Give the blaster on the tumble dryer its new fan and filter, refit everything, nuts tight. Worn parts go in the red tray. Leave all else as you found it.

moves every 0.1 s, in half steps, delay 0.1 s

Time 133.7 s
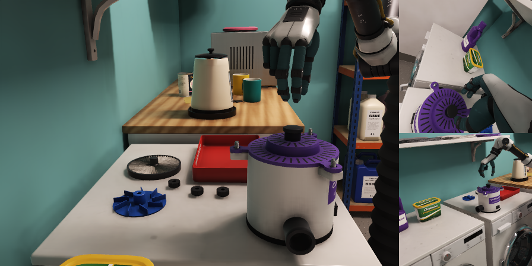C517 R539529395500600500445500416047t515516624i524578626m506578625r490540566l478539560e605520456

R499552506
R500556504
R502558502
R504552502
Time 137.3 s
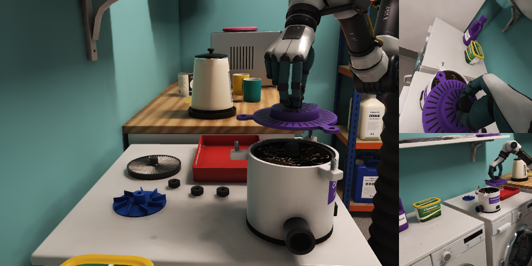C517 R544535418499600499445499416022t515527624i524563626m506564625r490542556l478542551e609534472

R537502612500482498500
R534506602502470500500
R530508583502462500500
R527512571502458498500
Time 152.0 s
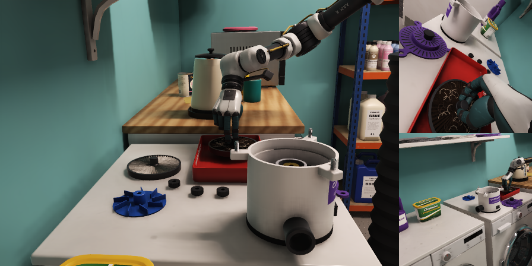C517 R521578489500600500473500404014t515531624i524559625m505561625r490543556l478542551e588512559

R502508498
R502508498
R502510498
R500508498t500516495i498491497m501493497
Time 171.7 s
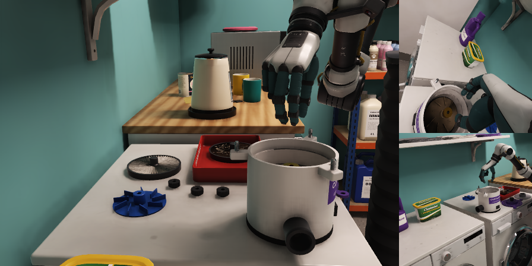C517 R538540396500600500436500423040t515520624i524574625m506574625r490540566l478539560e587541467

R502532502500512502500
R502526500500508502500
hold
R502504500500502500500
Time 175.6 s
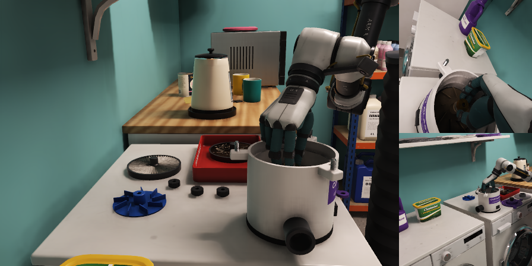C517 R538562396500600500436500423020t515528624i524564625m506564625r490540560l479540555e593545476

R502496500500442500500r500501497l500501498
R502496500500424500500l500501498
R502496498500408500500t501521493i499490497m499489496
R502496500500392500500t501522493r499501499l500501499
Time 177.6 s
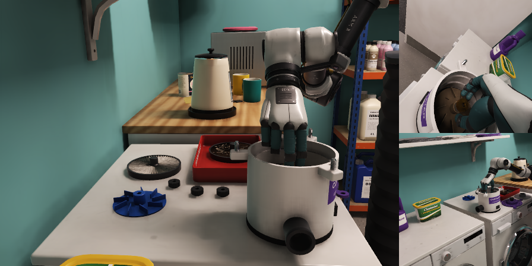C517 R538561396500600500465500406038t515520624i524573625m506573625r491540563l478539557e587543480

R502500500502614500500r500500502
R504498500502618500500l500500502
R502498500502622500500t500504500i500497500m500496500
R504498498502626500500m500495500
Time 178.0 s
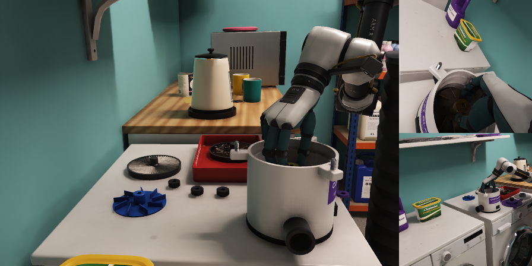C517 R538561396500600499410500457037t515521624i524573625m507573625r491540565l478539559e604545464

R504498498504624500500t500504500i500497500m500495500
R504498498504612500500t500504500i500497500m500495500
R504496498504594500500i500497500m500495500
R502496500502562500500t500503500i500497500m500495500
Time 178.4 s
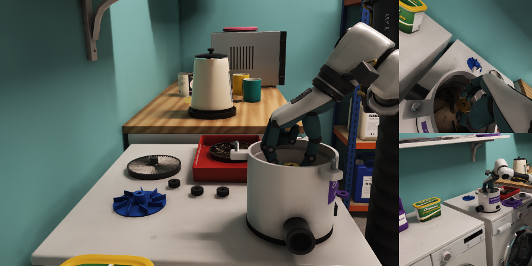C517 R538562396500600499405500532027t515526624i524569625m506566625r491540565l478539560e606538448

Rt500504500i500497500m499500500
Rt500499500i500497500m500500499
Ri500497500
R504496500i500496501
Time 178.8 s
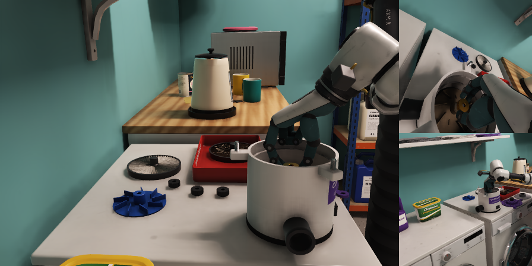C517 R538561396500600500413500550025t515526624i524565625m506566625r491540565l478539560e604537446

R504496500500498500500t500508498i500498499m500497499
R504496500500494500500t501513497i499496498m499494498r500500497l501500497
R504498500500480500500t500509499i499498499m500496499
R502496500500458500500t500508498i499496499m500496499r500500497
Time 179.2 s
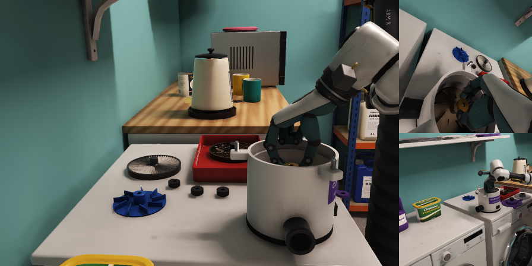C517 R538561396500600500412500547022t516528624i524565625m506565625r491540564l479539558e605537446

R502496500500428500500t500509498m500495499r500500497l501500498
R502498500500402500500m500495498l501500498
R502498502500384500500r499500497l500500498
R502498502498378502500r499500497l500500498
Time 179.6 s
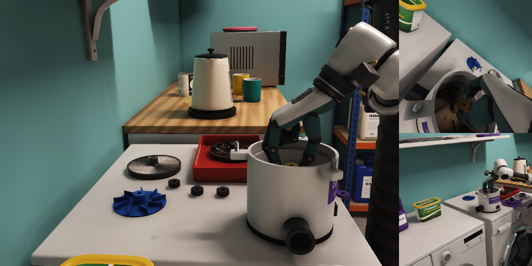C517 R538561396500600500400500499021t516528624i523565625m506565625r491540561l480539555e606543458

R502496500498376502500t500510498l500500498
R502496500500380502500t500512497i499495499m500495499r500501498l500501498
R502496500500384500500t500513496i499494498m500494498
R502498500500386500500l500501499
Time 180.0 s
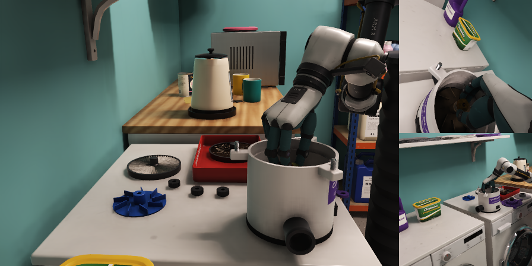C517 R538561396499600500432500427021t516528624i523565625m506565625r490540558l479540553e593545475

R502498498500386498500t499513496r500501499l500501499
R502496500500384498500
R502496500500382498500
R500496500500380498500i500495499r500502499l500501499
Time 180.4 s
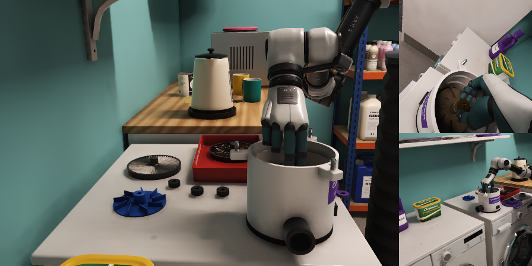C517 R538561396499600501501501400021t515529624i523564625m506565625r490541557l478541552e573536483

R500496498500378498500
R500496498500386498500
R502496498498404498500t500510497i499496499m500495498
R504496498500440498500t500504499i499499499m500498499
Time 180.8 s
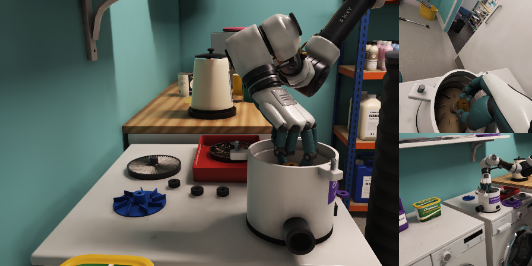C517 R538561396499600500570500428021t516528624i524564625m506565625r490543556l478542551e566529470

R502496498500474500500t500499500i500501500m500501500
R502496500502522500500t499498500i500503500m500504500
R502496500502560500500t499496500i500505500m500506500
R502498502502594500500t498495500i500507500m500507500r500498503l501498502
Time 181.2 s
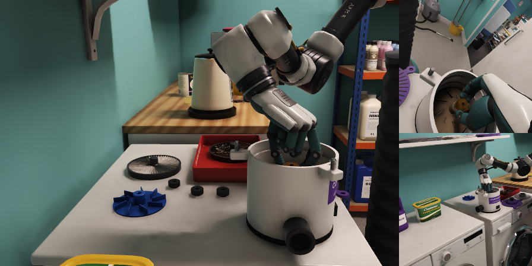C517 R538561395500600500576500435027t516525624i524566625m506567625r490543556l478542551e566529471

R504498502500614500500t499495500r500498506l500499503
R504498502498622500500t499497500r500499505l500499504
R504496500498622500500t500499500r500500503l500499503
R504496498500618502500r500500502l501498504
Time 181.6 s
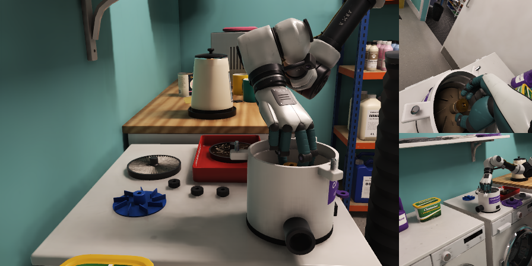C517 R538561396500600500513500401037t515520624i524572625m507573625r490541561l478541554e574537484

R502498498500618502500r500500502
R502500498502616500500l501500504
R502500500502614500500r500500502l500500502
R502498500502618500500
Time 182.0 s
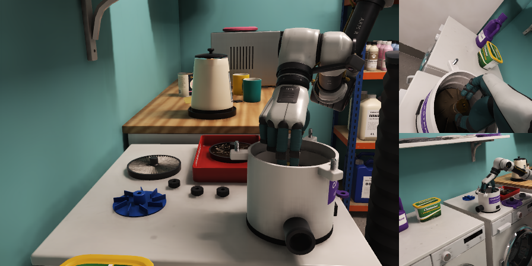C517 R538561395501600499441500419038t515520624i524573625m506573625r490541563l479539559e594545474

R502498500504620500500r500500502
R502498500504624500500t500505500i500497500m500496500
R504498498504626500500
R504498498502620502500i500497500
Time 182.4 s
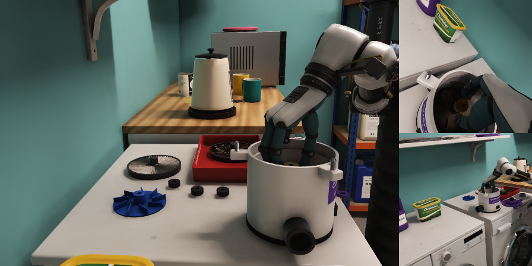C517 R538561396501600499401501486033t515523624i524571625m506571625r491541565l478539559e607543457

R504496498502606500500t500504500i500497500m500496500r500499501
R502496500502578500500i500497500
R502496500502544500500t500504500i500497500m500496500
Rt500501500i500497500m500496500
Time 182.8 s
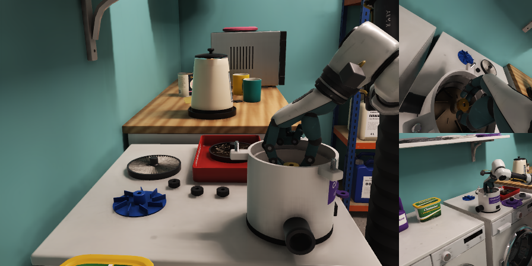C517 R538561395500600499412500547025t515527624i524567625m506566625r491540566l478539559e604537446

Rt500499500i500497500m500501500
Ri500497500m500501500
Ri500496500
R504496500t501504499i499500500m500498500r500500499
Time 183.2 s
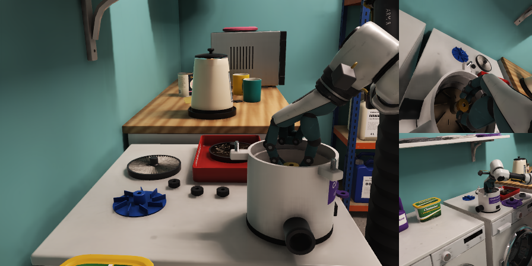C517 R538561396500600500413500549025t515526624i524564625m507567625r491540566l478539559e604537446

R504496500500498500500t501508498i499499499m500497499r500500497l501500498
R504496500500494500500t501507499
R502496500500480500500t501507499i500497499m500496499r500500497l501500497
R502496502500458500500t500507499i500496499r500500497
R502496502500430500500t500508498i499495499l500500498
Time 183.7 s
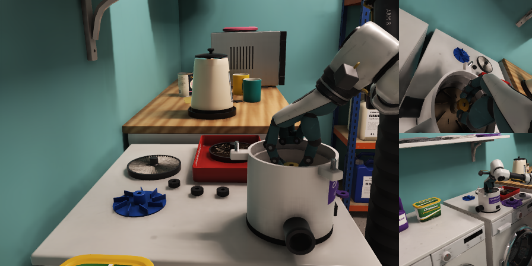C517 R538561395500600500409500542022t515528624i524565625m507566625r491540563l479539556e606538448

R502498500500402500500t500509498i499495499m499495498r499500497l500500498
R502498500500382500500l500501498
R502496502500376502500r500500497l501501498
R502496502500378502500t500511497i500495499r500501497l500501498
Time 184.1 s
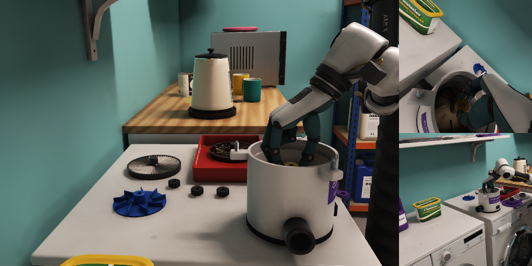C517 R538561396501600500402501478021t515528624i523564625m506565625r490540560l479540554e605544462

R502496500500380502500t499512497i500494499m500495499l500501498
R502496500500382500500t499514496i499493498m500494498
R502496500500384500500r500501499l500501499
R502496500500384498500
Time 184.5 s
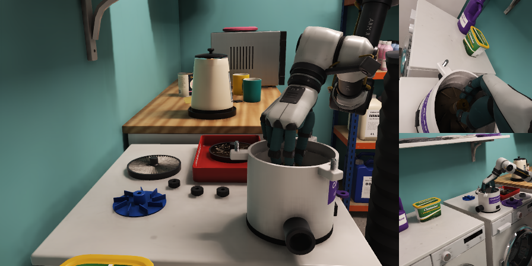C517 R538561396499600501446500416021t515528624i524564625m506564625r490541557l479541552e588543479

R502496500500384498500r500501499
R500496500500382498500
R500496500500380498500
R500496498500378498500t499513496r499502499
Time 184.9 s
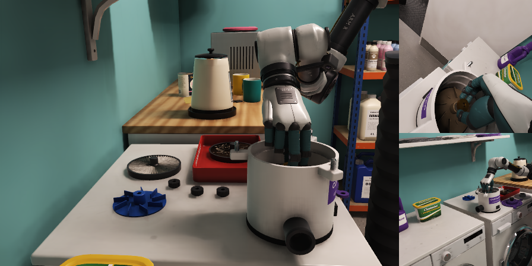C517 R538561396499600501521501402021t515528624i523564625m506564625r490541556l478541551e570534482

R500496498500390498500
R502496498500406498500t499511497i500495499m500496498r500501500
R502496498500438498500t500504499i500498499m500498499r500499500
R502496498500474498500t500499500i500501500m500501500
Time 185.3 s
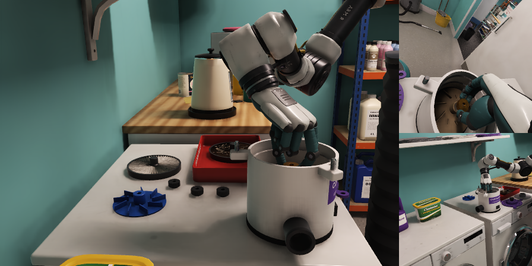C517 R538561396499600500578500438021t515528624i524564625m506564625r490543556l478542551e565528467

R502496500500522500500t500498500i499503500m500503500r500499500
R502496500502560500500t499496500i500505500m500506500
R502498502502594500500t499494500i500507501m500507501r500498503l500500502
R502498502500614500500r500499506l500499503
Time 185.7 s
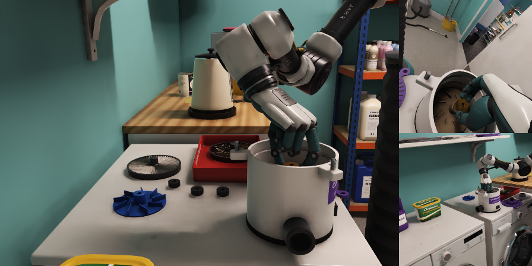C517 R538561395500600500566500425029t515524624i524568625m506569625r490541556l478541551e566531475

R504498502500622500500t500498500i500504500m500503500r500499505l501497504
R504496500498622500500l501498505
R504496498500618500500r500500502l500500503
R502498498500616500500r500500502l500500503
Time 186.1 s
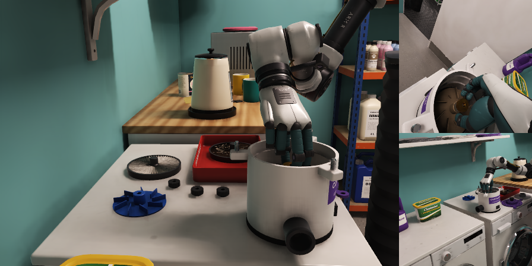C517 R538561396500600500493500400037t515521624i524573625m506573625r490540562l479539557e579539483

R502498498502614500500r500500502
R502500500502614502500m501500500r500500502
R502500500502618500500r500500502l500500501
R502500500502622500500
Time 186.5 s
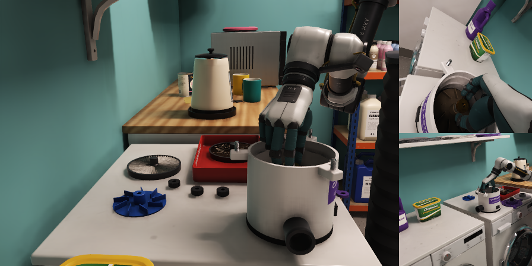C517 R538561396500600499427500432037t515521624i524573625m506573625r490540565l478539559e599545470

R502498500504626500500t500505500i500496500m500496500
R504498498504626500500
R504498498504618500500t500505500i500496500m500496500
R504498498502604500500t500504500i500496500m500496500
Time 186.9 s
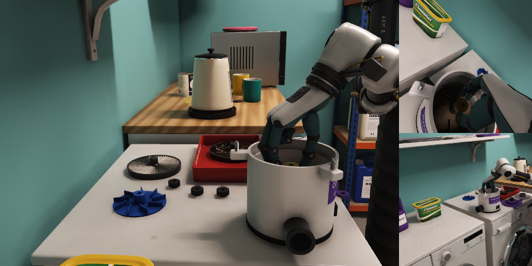C517 R538561396500600499400500506030t515525624i524570625m507569625r490540566l478539559e607541453

R504496500502580500500t500504500i500496500m500496500
R502496500502544500500t500504500i500496500m500496500
Rt500499500i500496500m500501500
R504496502i500496500m500501500
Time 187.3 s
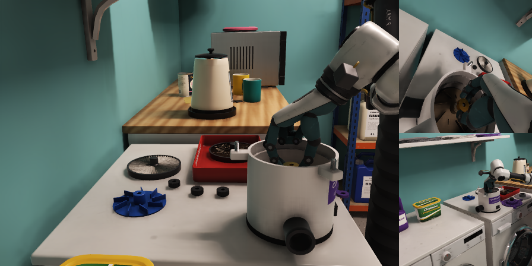C517 R538561395500600500413500549024t515527625i524565625m507566625r490540566l478539559e604537446

Rt501503499i499500500m500499500
R504496500500496500500t501509498i499498499m500496499r500500499l501500499
R504498500500472500500r500500497l501500497
R504496500500442500500i500496499m500496499
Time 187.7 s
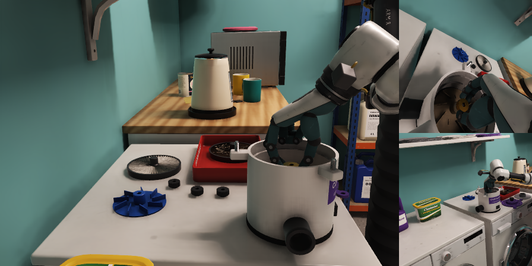C517 R538561395500600500412500548023t515528624i523565625m507566625r490540565l479539559e605537446

R502496502500408500500t500508499i500495499r500500497l501500497
R502496502500388500500t500509498m499495499r500500497
R502496500500378502500m499495498l501501498
R502496500500374502500t500512497i499495498m500495498r500500497l500500498
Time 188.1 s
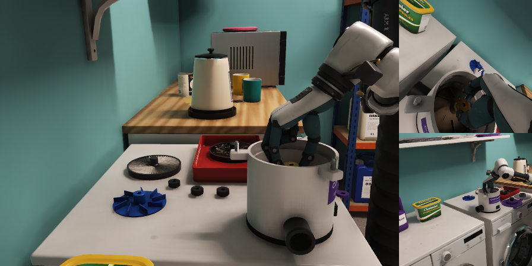C517 R538561396501600500401501489022t516528624i524564625m506565625r490540561l479539555e606544460

R502496500500378500500t500513496i499494498m500494498l500500498
R502496500500380500500t500514496i499494498r500501497l500500498
R502496500498384500500t499514496m500494498l500501498
R502496500498386500500
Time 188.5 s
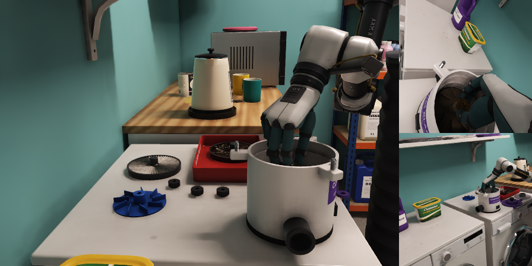C517 R538561396499600501439500421021t516529624i524564625m506565625r490540558l479540553e591544477

R502496500500386498500r499501499l500501499
R500496498500384498500
R500496498500380498500
R500496498500376498500r500502499l500501499
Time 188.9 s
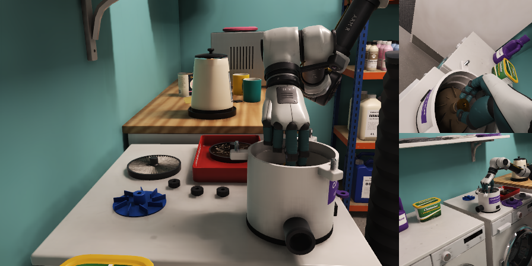C517 R538561396499600501511501401021t515528624i524564625m506565625r490541557l478541552e572535483

R500496498500382498500
R502496498500394498500
R502496498498420498500t500508498i499497499m500497499
R502496498500456498500t500501500i500499500m500499500r500499500
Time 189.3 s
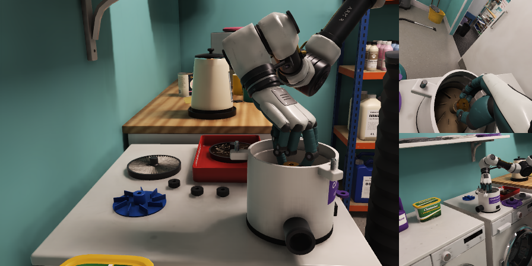C517 R538561396499600500575501434021t515528624i524564625m506565625r490543556l478542551e566528469

R502496498500498498500t499498500i500502500m500502500l500500501
R502496500502542500500t499497500i500504500m500504500
R502496502502578500500t498494500i500508500m500508500r500499502
R504498502500606500500t499494499l501497503
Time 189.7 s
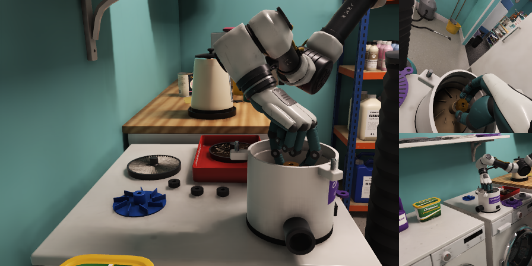C517 R538561395499600500571501430028t516525625i524567625m506568625r490542556l478542551e566530473

R504498502500618500500t499496500r500499506l501499503
R504496500498620500500t500499500r500499504l501498504
R504496498498620500500l501499505
R502498498498618500500r500500502
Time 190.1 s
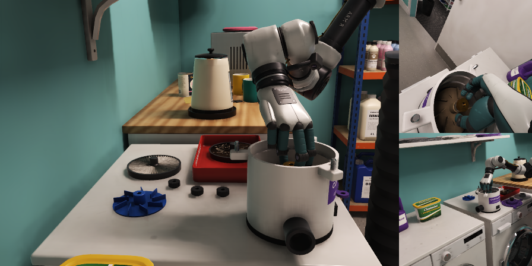C517 R538561396500600500503500400038t515520624i524573625m506573625r490540562l479539555e576538484

R502498498500616500500r500500502l500500503
R502498500502614500500r500500502
R502498500502614500500r500500502
R502500500504620500500r500500502
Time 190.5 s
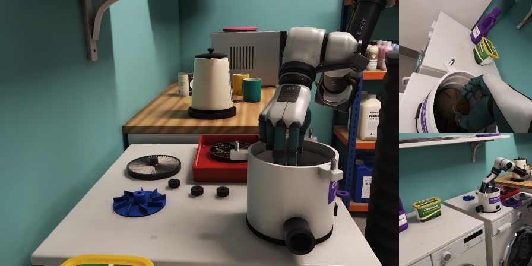C517 R538561396501600499434499425037t515520624i524573625m506573625r490540564l479539559e597545473

R502500498504622500500t500505500i500496500m500495500r500500502
R504500498504626500500
R504498498502624500500t500505500i500496500m500495500
R504496498502612500500t500504500i500496500m500495500
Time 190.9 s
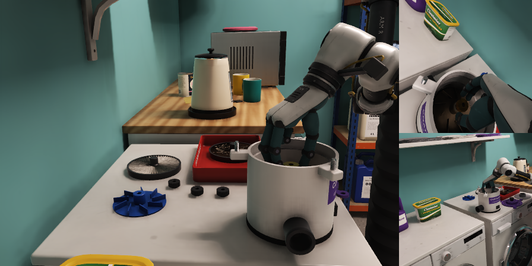C517 R538561396500600499400500496029t515525624i524569625m506569625r490540566l479539559e607542455

R502496498504596500500t500504500i500496500m500495500
R502496500504560500500t500504500i500496500m500495500
R504496500502528500500t500499500i500496500m500501500
Ri500496500
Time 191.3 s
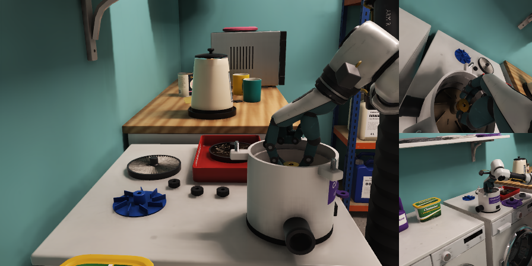C517 R538561395499600500413499549023t514527625i524564625m506565626r490540566l479539559e604537446

Rt501503499i499500500m500498499
Rt501508498i499498499m500494498r500500499
R504498500500486500500t501510498i499497499m500494498r500500497l501500497
R504496500500456500500t501510498i499495499m500494498
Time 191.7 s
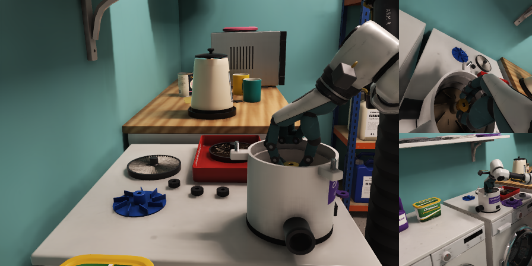C517 R538561396500600500413500549022t515528624i524564625m506565625r490540566l479539559e605537446

R504496500500422500500t501510498m500494498r500500497
R502496500500396500500i499494498r500500497l501501497
R502498502500382500500t500510498m500493498r500500497
R502498502500376500500m500494498r500500497l500500498
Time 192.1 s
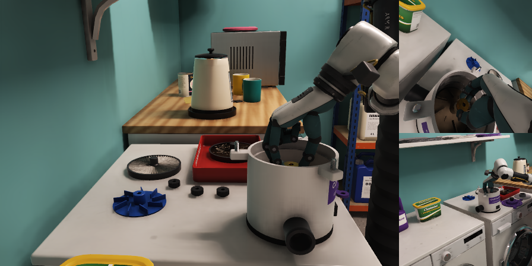C517 R538561396500600500400500499021t515528624i524564625m506565625r490540561l479540555e606543458

R502496500500376500500t500512497m500494498r500500497l500500498
R502496500500380500500t500513496i499494498l500500498
R502496500498384500500t500515496i499493498m500493497r500501498l500501498
R502496500498386500500
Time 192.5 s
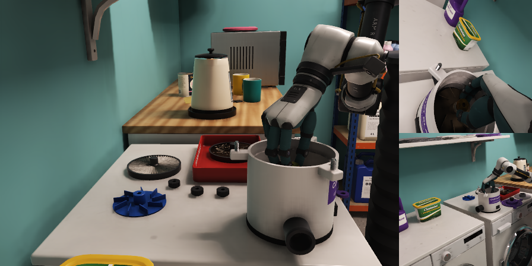C517 R538561396500600501431500427021t516528624i524564625m506564625r491540558l479540553e593544475

R502496500500386500500r499501499l500501499
R502496500500384500500r499501499l500501499
R502496500500380498500
R502496500500380498500
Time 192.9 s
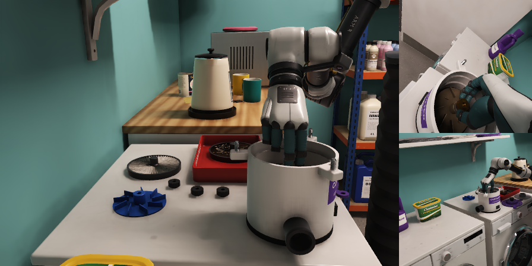C517 R538561396499600501501501400021t515528624i524564625m507564625r490541557l478541551e573536483

R502496500500380498500t500514496r500502499
R502496498500388498500
R502496498498404498500t499512497i499495499m499494498
R502496498498438500500t500504499i500498499m500498499r500499500
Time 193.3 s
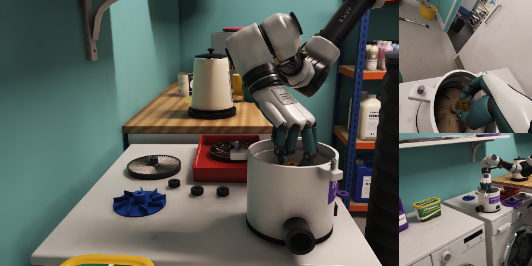C517 R538561396500600501570501429021t515528624i524564625m507564625r490543556l478541551e566529470

R502496500500474500500t500499500i500501500m500501500
R502496500500522500500t499497500i500503500m501504500
R502496500500562500500t499496500i500505500m500505500
R502498502500594500500t499494499i500508500m500508500r500498503l500499503
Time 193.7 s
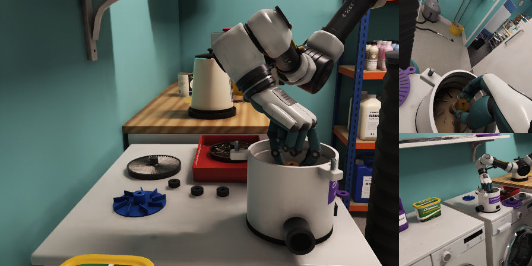C517 R538561395500600500576500435026t516525625i524566625m507566625r490542556l478541551e565529471

R504498502500612500500i500506500r500498506
R504498502500620500500t500497500l501498506
R504496500500620502500
R504496498500618502500r500500502l500500503
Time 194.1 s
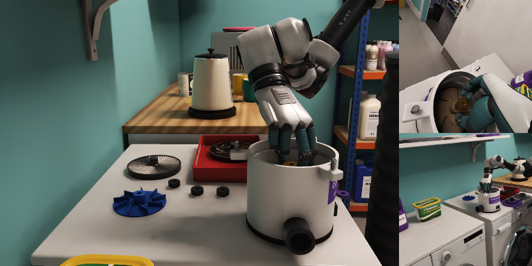C517 R538561396501600500513500401038t515520624i524573625m507573625r490540562l479539556e574537484

R504496496500618502500t500501500r500500502l500500502
R502498498500616502500r500500502l500500502
R502498500500616502500r500500502
R502500500502618500500r500500502
